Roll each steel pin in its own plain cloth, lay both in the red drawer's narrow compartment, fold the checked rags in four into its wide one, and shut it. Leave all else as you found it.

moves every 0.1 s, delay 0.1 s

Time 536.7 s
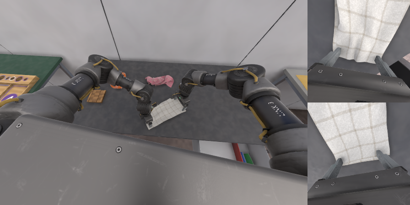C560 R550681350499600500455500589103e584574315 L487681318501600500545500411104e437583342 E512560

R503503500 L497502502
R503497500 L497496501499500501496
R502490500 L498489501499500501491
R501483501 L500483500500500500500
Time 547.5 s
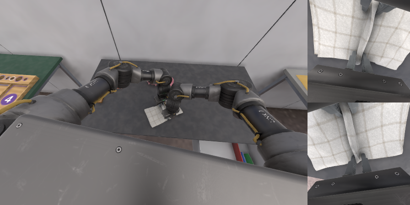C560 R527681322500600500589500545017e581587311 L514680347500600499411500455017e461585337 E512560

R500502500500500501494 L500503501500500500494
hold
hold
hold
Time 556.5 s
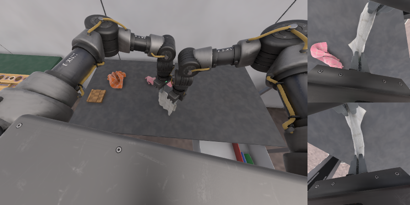C560 R531637331499600500569501573003e585541317 L512637352500600500431500427004e456547345 E512560

R510492526501483500500 L500491513500483500500e502483500
R510495527501483500500 L499495514500484500500e503486499
R511496530501484500500 L500496516500483500500e503489499
R513497533500484499500 L500497517500483500500e506494498
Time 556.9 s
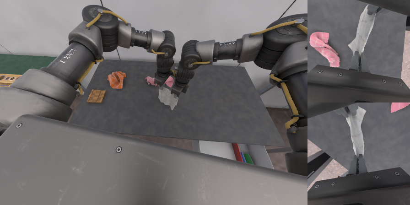C560 R535636342499600500551500586003e584539317 L512636357500600500449500414004e457543345 E512560

R512498532500484499500e495499501 L501497516500484500500
R508498521500489500500 L500499510500490500500
R503500509 L500500504
hold
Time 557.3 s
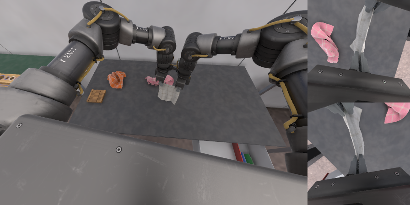C560 R539635351499600499538501593003e583539317 L512635362501600500462500407004e458542344 E512560

hold
hold
hold
hold
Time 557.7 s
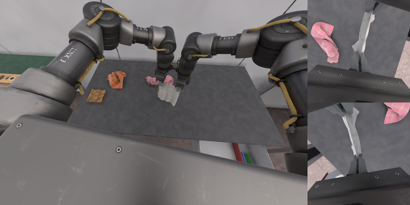C560 R539635351499600500538501593003e582539318 L512635362501600500462500407004e458543344 E512560

hold
hold
R500499499 B500500495
B500500486
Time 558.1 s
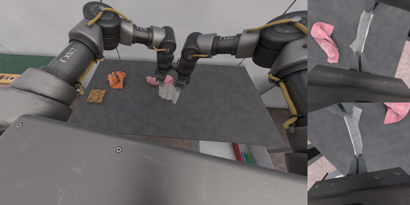C560 R539635351499600500538501593003e583539317 L512635362501600500462500407004e458543344 E512560

B500500476
R503500499 B500500469
L502500500 B500500461
B500500454
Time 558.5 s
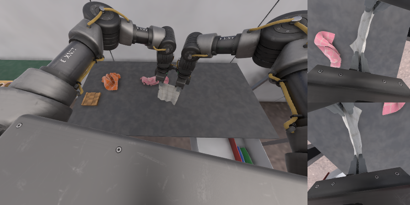C560 R539635351499600500538501593003e583539317 L513635362501600500462500407004e458543344 E512560

B500500446
L500499499 B500500440
L501499499 B500500435
B500500429
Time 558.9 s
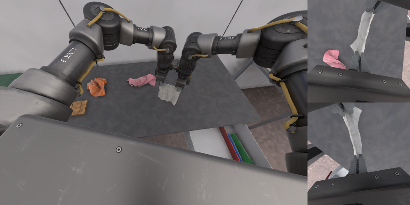C560 R539635351499600500538501593003e583539317 L513635362501600500463500407004e459543344 E512560

R502500499 B500500424
B500500421
B500500419
L500500500 B500500416
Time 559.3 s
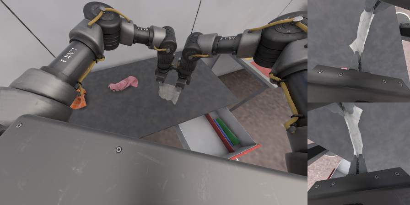C560 R539635351499600500538501593003e583539317 L513635362501600500463500407004e458543344 E512560

B500500414
B500500415
B500500415
B500500416
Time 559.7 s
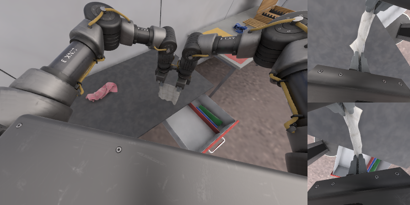C560 R539635351499600500538501593003e583539317 L513635362501600500463500407004e459543344 E512560

B500500418
B500500421
B500500425
B500500429
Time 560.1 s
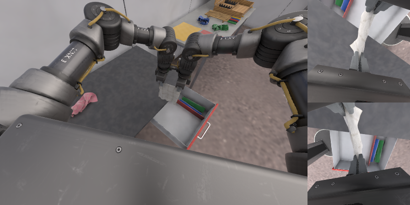C560 R539635351499600500538501593003e583539317 L513635362500600500463500407004e459543344 E512560

B500500434
R499499500 B500500440
B500500448
L498499500 B500500455
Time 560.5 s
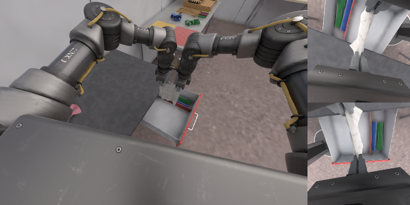C560 R539635351499600500538501593003e583539317 L513635362500600500463500407004e458543344 E512560

B500500462
B500500469
R499500500 B500500477
R499500500 L499500500 B500500486
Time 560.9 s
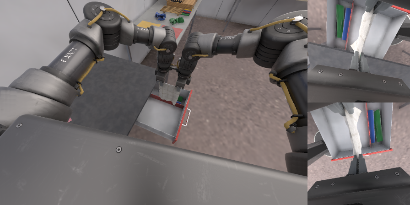C560 R539635351499600500538501593003e583539317 L513635362500600500463500407004e458543344 E512560

R498500500 L498500500
hold
L498500500
hold
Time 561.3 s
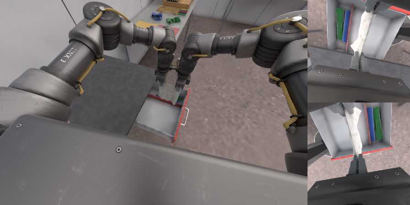C560 R539635351499600500537501593003e583539317 L512635362501600500463500407004e458543344 E512560

hold
hold
hold
L500500500500500500500
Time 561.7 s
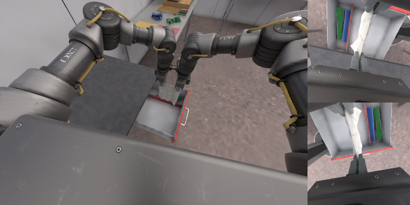C560 R538635351499600500538501593003e582539317 L512635362501600500463500407004e458543344 E512560

hold
hold
hold
hold
hold
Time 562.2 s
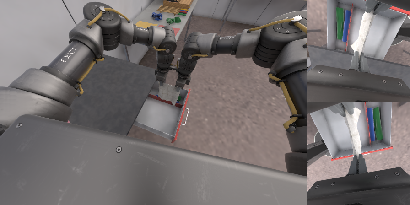C560 R539635351499600500538501593003e582539317 L512635362501600500463500407004e458543344 E512560

hold
hold
R502518508501500499500 L502517508501500500500
R504536516502500499500 L504535516502500499500
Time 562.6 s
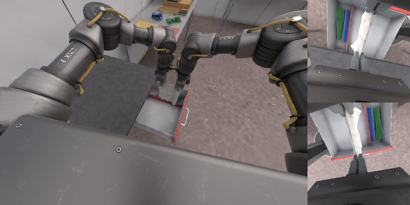C560 R539635351499600500538500593003e582540318 L513635362501600500463500407004e459544344 E512560

R506548520503500499500 L506548520503500499500
R507547521504500499500 L506548521504500498500
R505545518504500499500 L506545517504500498500
R504543514504500498500 L505542514505500498500
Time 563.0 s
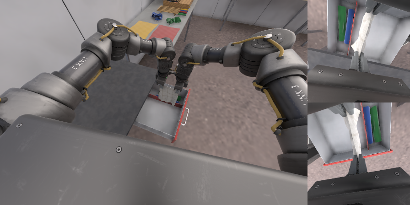C560 R541653358501600503537497593003e577553318 L515653369502600503463503407004e464557342 E512560

R504541511504500498500 L504540511505500499500
R503540509504500499500e487528498 L504540510504500499500
R504540509504500499500 L504539509504500499500
R503539508504500499500 L504539508504501498500
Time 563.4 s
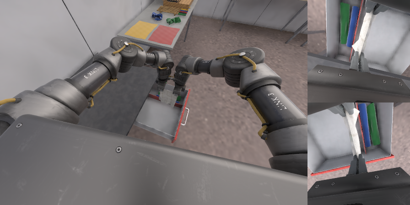C560 R542668363503600507537492593003e571565318 L516668374504600508464508407004e470569339 E512560

R502536506504500498500 L503535506504501498500
R501532503504500498500e490531493 L502532504504500498500
R499529498 L500529499
R498526493 L498526494
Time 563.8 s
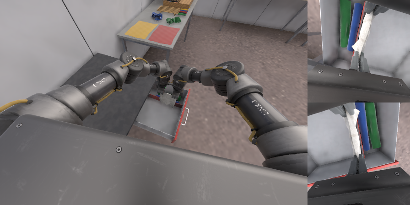C560 R543682365505599512537487592003e567577316 L517682376506599512464513408004e474580334 E512560

R495523488 L496523489
R494521485e503519492 L494521485
R492519481 L492519480
R492517478 L491517477
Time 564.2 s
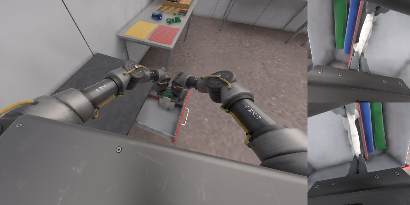C560 R541691360505599512537487592003e567584313 L515691371506599513464514408004e471585333 E512560

R490516476 L491516476
R490516475 L490515475
R490515475 L490516475
R490515475 L491516476
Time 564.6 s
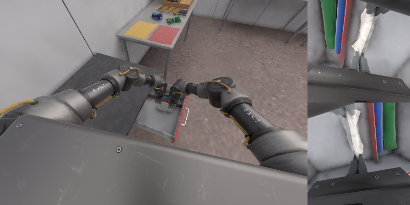C560 R537697351505599512537487592003e569589311 L512697362506599513464514408004e464588334 E512560

R490515476 L491516476
R491516476 L491516475
R491516477 L490516477
R491516477 L491516478
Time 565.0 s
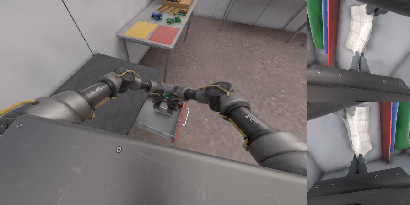C560 R534703342505599512537487592003e569594309 L508703353506599513464514408004e459593333 E512560

R491515478e497510494 L492515479
R492515479e496510494 L492515479
R492514480e496510494 L491515479
R492514480e496511493 L492514480
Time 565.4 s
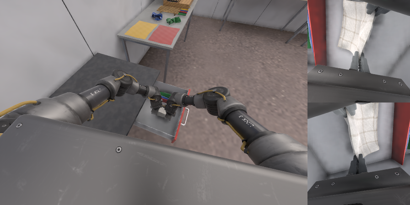C560 R530710334505599512537487592003e567598306 L505710344506599513464514408004e456597331 E512560

R492513480 L493513480
R493512482 L493512482
R495508487 L495508488
hold
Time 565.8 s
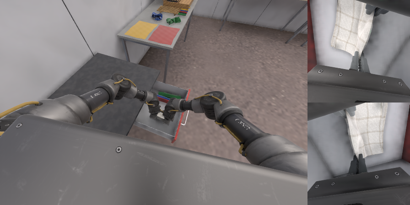C560 R527715326505599512537487592003e566602304 L502715337506599513464514408004e454601330 E512560

L500500499
L500500500
hold
hold
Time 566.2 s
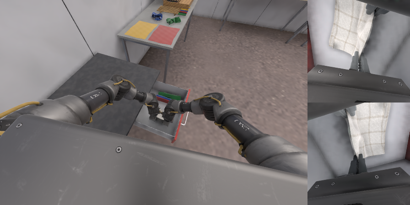C560 R527715325505599512537487592003e566602304 L502715337506599513464514408004e454601329 E512560

hold
hold
R501500500
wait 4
R499500498500500501500 L499501497499500501500
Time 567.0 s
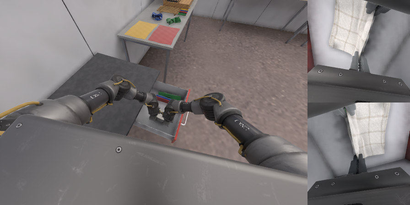C560 R527715326505599512537487592003e566602304 L502715337506599513464514408004e454601329 E512560

R498501495499500501515 L498502495498500501514
R498501494498500501505 L498501494498500501504
R498501495498500500509 L498500495499500501508
R498500496 L498500496
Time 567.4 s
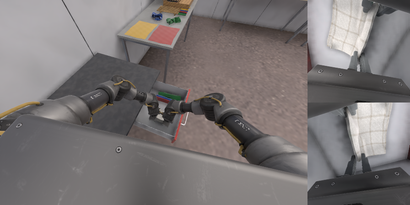C560 R527715324504599510537489592016e566602303 L501716335505599511464511407016e454602329 E512560

R498500496499500501505 L498500496499501500500
R498500496499500501506 L499500496499501500506
R499500496498500501503 L499500496499500500512
R498500496 L499500496499500501500
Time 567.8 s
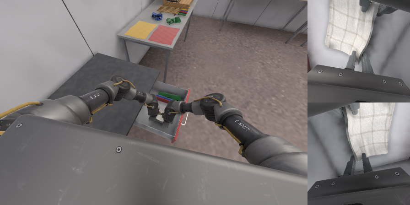C560 R526715322503600509537491593018e566603303 L501716333505599509463510408024e454602329 E512560

R499500496499500500509 L498500496498500501503
R498499495498500501500 L499499496497500501500
R498498495497500501503 L498498495497500501503
R498497495496500501500 L498497494497500501500
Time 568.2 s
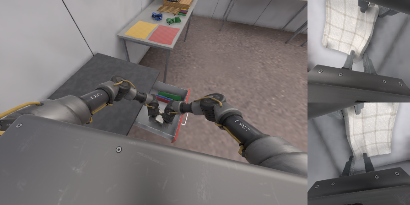C560 R525715321502600506537494593030e567603303 L500715332503600506463507407030e454602329 E512560

R498497494496500501500 L498497494497500501500
hold
L499499499499500501500
hold
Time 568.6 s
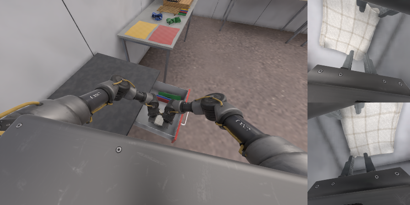C560 R525714319501600503537497593030e567602303 L499715330502600504463504407030e454601329 E512560

hold
hold
R499493498499500501503 L499493498499500500503
R498486496498500501505 L498486496498500500505
R499479496498500501500 L498479496498500501500e496485510
